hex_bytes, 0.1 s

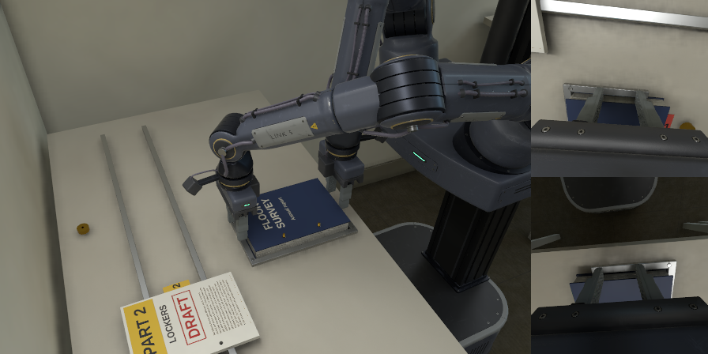R 158 724 790, 3 100 1, 39 0 -92, 47. L -59 725 699, 0 100 0, -39 0 92, 46. Base. Camera 1510, 0 65 76, 100 0 0

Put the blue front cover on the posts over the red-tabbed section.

81D80080380080080093F81A8027FB800800800957800800800
